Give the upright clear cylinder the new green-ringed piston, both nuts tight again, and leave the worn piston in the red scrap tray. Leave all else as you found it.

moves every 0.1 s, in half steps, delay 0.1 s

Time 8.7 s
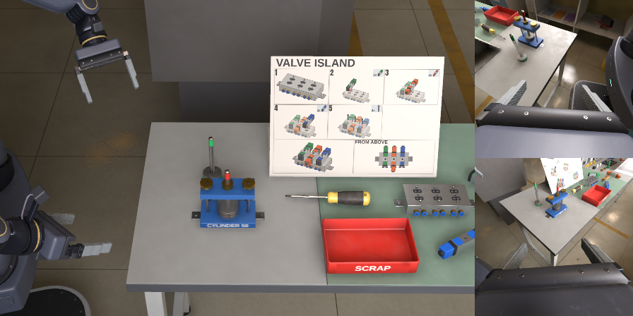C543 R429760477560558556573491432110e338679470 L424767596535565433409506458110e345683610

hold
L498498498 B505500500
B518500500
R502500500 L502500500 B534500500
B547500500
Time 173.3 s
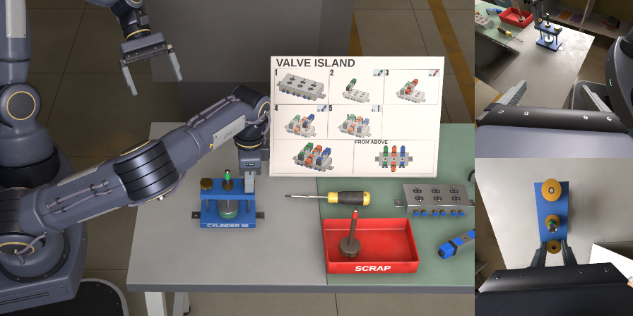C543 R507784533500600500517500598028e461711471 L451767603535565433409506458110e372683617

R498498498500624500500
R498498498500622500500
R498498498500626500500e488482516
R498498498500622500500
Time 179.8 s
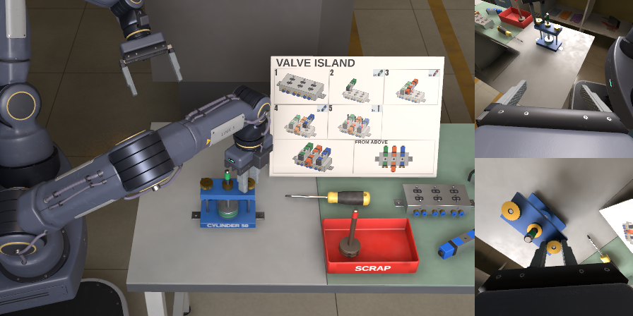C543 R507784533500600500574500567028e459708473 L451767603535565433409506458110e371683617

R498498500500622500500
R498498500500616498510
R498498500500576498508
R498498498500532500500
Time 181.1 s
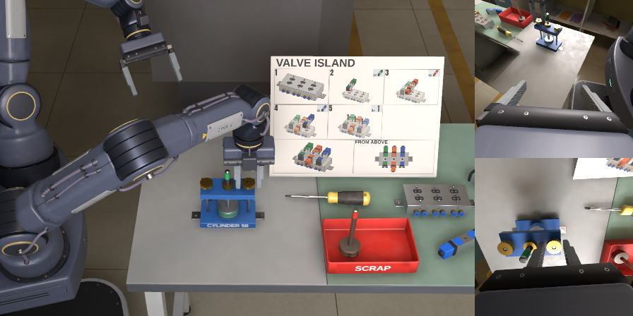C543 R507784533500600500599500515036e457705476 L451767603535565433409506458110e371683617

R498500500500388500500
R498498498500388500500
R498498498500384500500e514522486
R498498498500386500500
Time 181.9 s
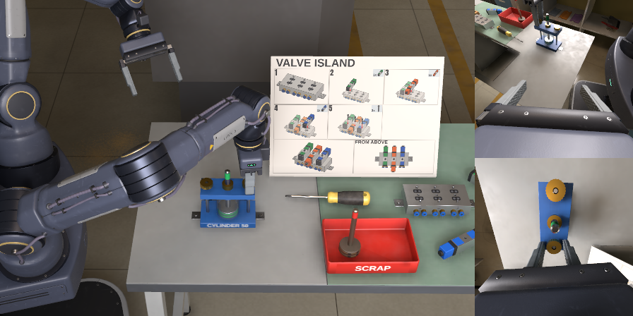C543 R507784533500600500480500598036e462713470 L451767603535565433409506458110e372683617

R498500498500386500500e512524492
R498498498500388500500
R498498498498386500500e512526492
R498498500500384498500
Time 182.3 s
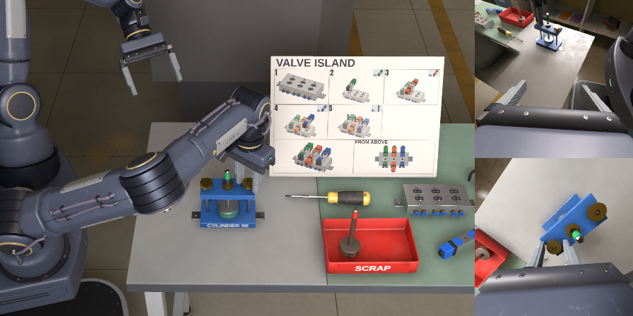C543 R507784533500600500410500544036e465718467 L451767603535565433409506458110e371683617

R498500500500384500500
R498498498500386500500e512522494
R498498500500388500500
R498500500500388500500
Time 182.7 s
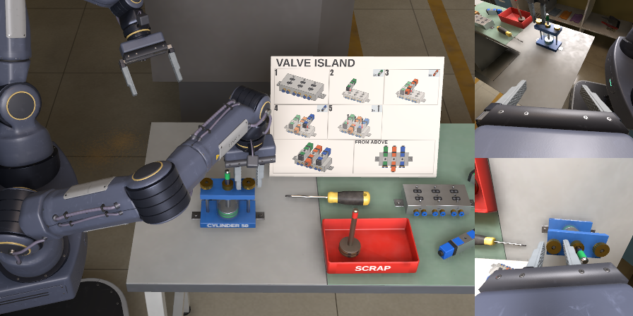C543 R507784533500600500406500465036e467722466 L451767603535565433409506458110e372683617

R498500498500386500500e510524496
R500498498500386498500
R500498498500384498500
R498500500500384500500e508522498
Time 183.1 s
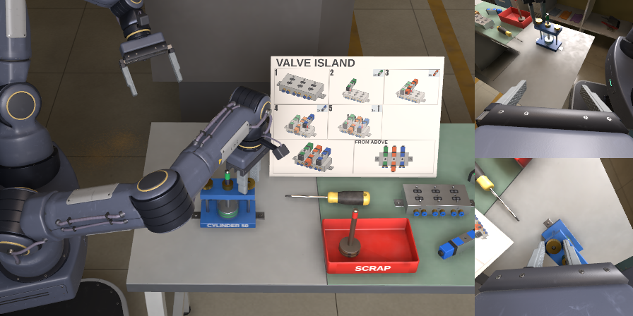C543 R508784533500600500452500412036e468726465 L451767603535565433409506458110e372683617

R498500500500386500500
R498498498500392500500e508522498
R498498500500430500500
hold
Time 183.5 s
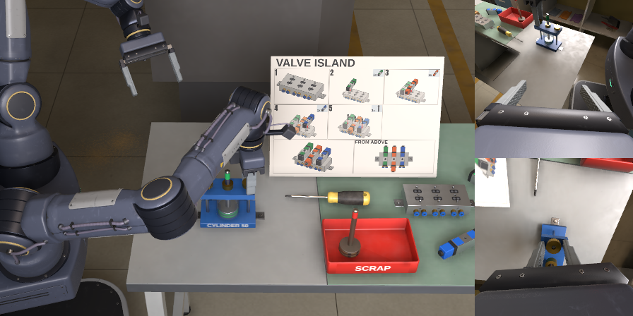C543 R507784533500600500527500404036e469729464 L451767603535565433409506458110e372683617

hold
R498498498500500500464
hold
hold
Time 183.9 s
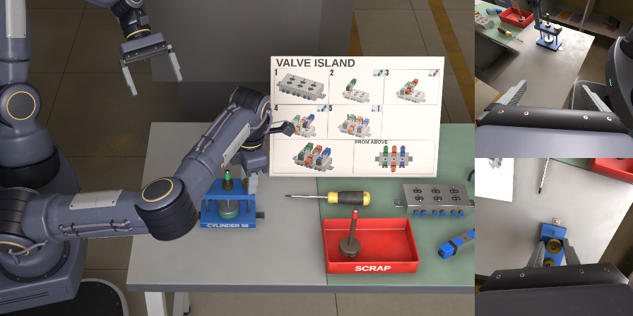C543 R507784533500600500532500405029e470730464 L451767603535565433409506458110e372683617

hold
hold
hold
R498498498500546498500
R498498498500592498500e496486504
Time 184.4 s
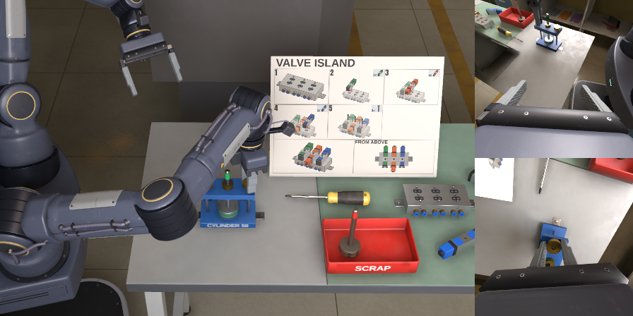C543 R507784533500600500529500404029e470730464 L451767603535565433409506458110e372683617

R498498498500612500500
R498498498500614500500
R498498498500616500500e494484506
R498498498500614500500
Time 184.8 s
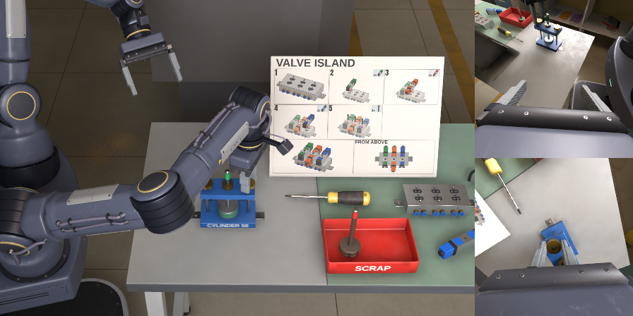C543 R507784533500600500452500412029e468726465 L451767603535565433409506458110e372683617

R498498498500616500500
R498498500500612500500e494484506
R498498500500614500500
R498498500500616500500
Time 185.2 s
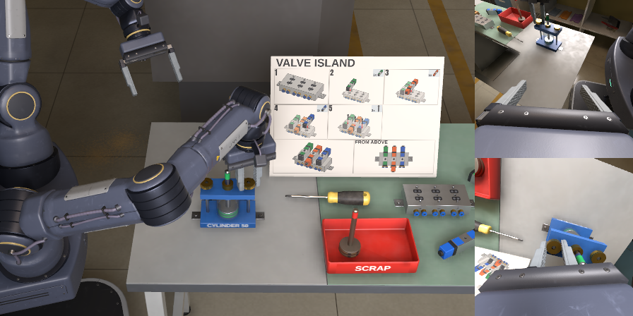C543 R507784533500600500403500475029e467723466 L451767603535565433409506459110e371683617

R498498500500614500500e492482508
R498498500500612500500
R498498498500614500500
R498500498502616500500e492482508
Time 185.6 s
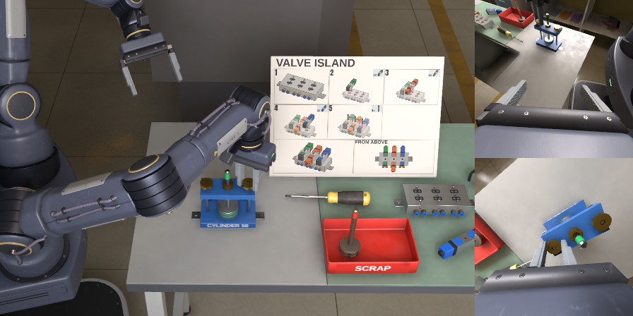C543 R507784533500600500422500562029e464717468 L451767603535565433409506458110e372683617

R498500498500614500500
R498498498500612500500
R498498498500594500500e492486508
R498498498500570498500
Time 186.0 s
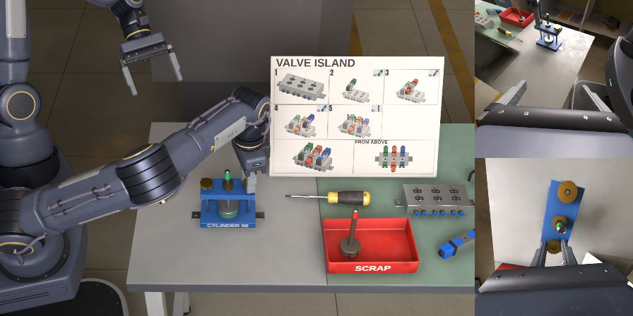C543 R507784533500600500486500599029e462713470 L451767603535565433409506458110e372683617

R500498498500558498500
R500498498500556500500
R498498498500556500500
R498498498500556500500e498494506
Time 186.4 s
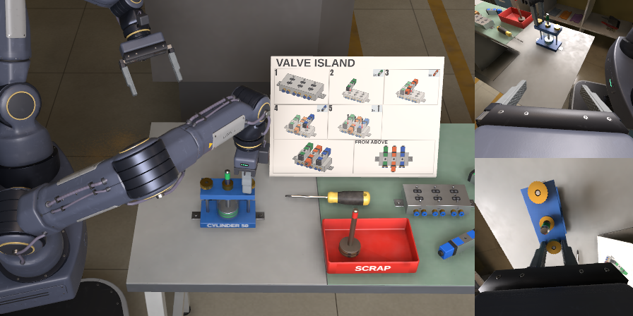C543 R507784533500600500522500597029e461712471 L451767603535565433409506458110e372683617

R498498498500554500500
R498498498500554500500
R498498498500554500500
R498498498500556500500
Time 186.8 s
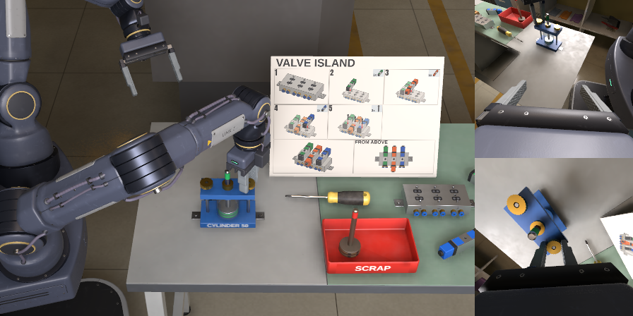C543 R507784533500600500562500579029e460709473 L451767603535565433409506458110e372683617

R498498498500556500500e496496506
R498498498500556498500
R498498498500556498500
R498498498500554500500
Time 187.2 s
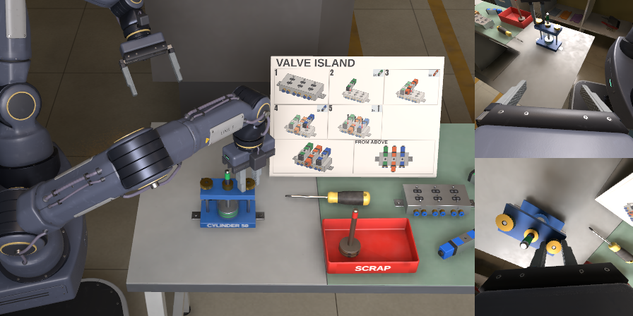C543 R507784533501600500585500553028e459708474 L451767603535565433409506458110e371683617

R498498498500542500500
R498498498500528500500
R498498498500500500500
R498498498500490500500
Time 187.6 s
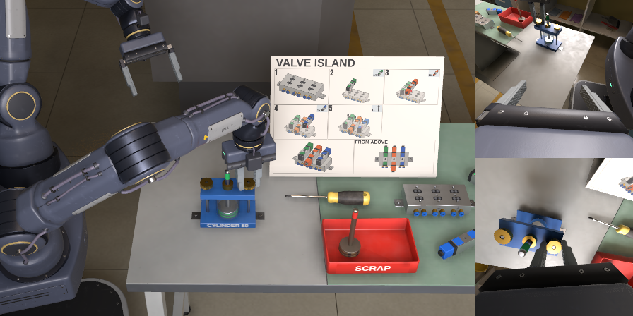C543 R507784533500600500595500531028e458706475 L451767603535565433409506458110e371683617

hold
hold
hold
R498498498500498500510
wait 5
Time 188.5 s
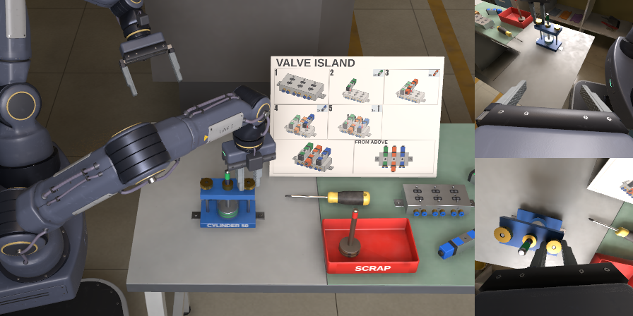C543 R507784533500600500594500534028e458706475 L451767603535565433409506458110e371683617

hold
hold
hold
R498488500
R498472500500500500503
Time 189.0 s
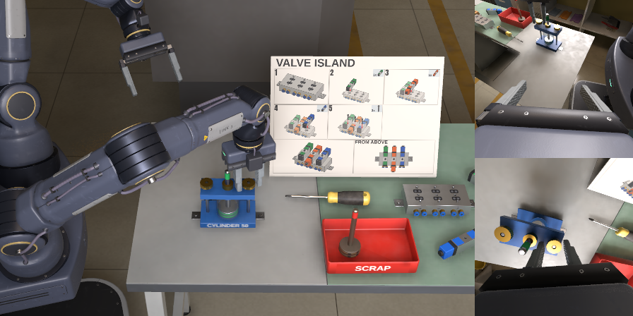C543 R507784533500600500594500535038e458706475 L451767603535565433409506458110e371683617

R494444500500486500500
R488420498500468500500
R470408500500452500500
R450414500500442500500e472474480
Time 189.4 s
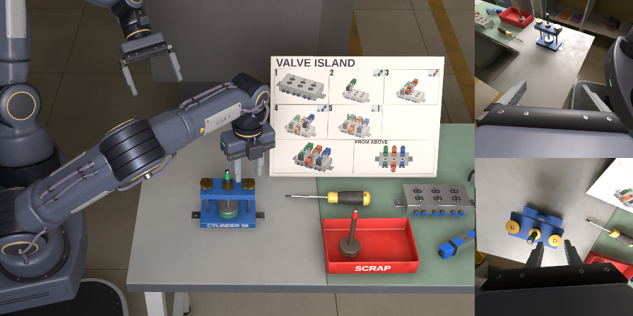C543 R506772533500600500588500548041e453701474 L451767603535565433409506459110e371683617

R436442498500438500500
R428474496500442500500
R426514498500442502500
R432548500500440502500
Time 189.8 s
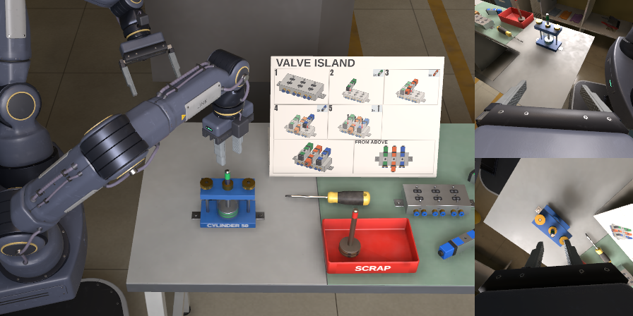C543 R495762533501600500564499577041e448697469 L451767603535565433409506459110e371683617

R448574498500444502500
R466586498500452500500e522522486
R484576500500468500500
R494556500
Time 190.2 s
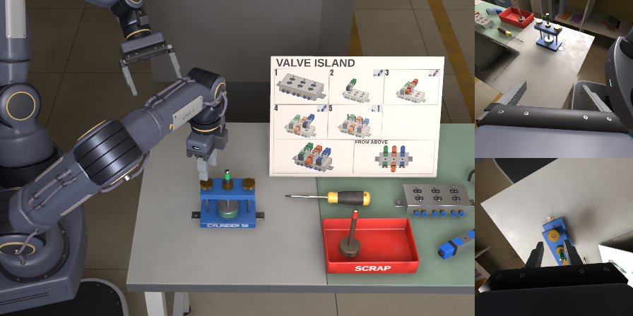C543 R484775533500600500530500595041e448698465 L451767603535565433409506459110e372683617

R498532498
R498520498500500500460
R498510500
hold
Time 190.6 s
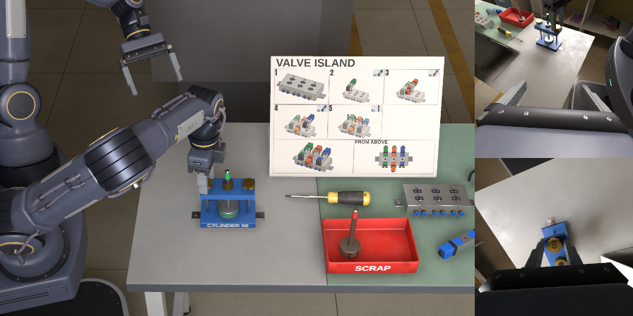C543 R483784533500600500523500597041e452701466 L451767603535565433409506458110e372683617

hold
R498498498
hold
hold
R498498498500524500500
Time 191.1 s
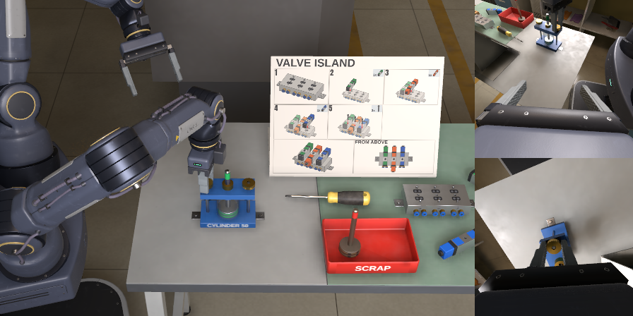C543 R483784533500600500523500597029e452701466 L451767603535565433409506458110e372683617

R498498498500546500500
R498498498500556500500
R498498498500554500500e494494504
R498498498500542500500
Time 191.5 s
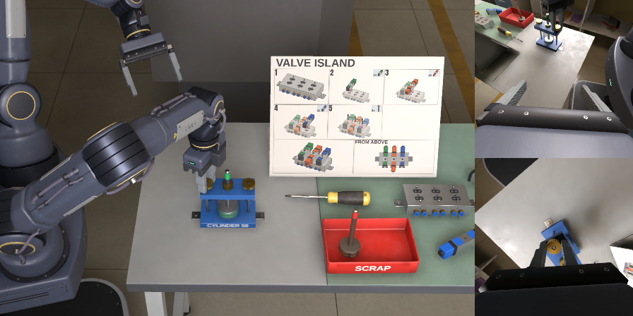C543 R483784533500600500554500584029e450699467 L451767603535565433409506458110e372683617

R500498496500530500500
R500498496500522500500
R498498498500520500500
R498498498500520500500
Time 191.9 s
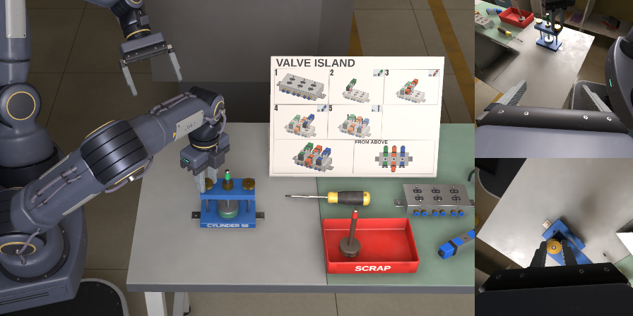C543 R483784533500600500567500574028e450699468 L451767603535565433409506458110e372683617

R498498498500498500500
hold
hold
hold
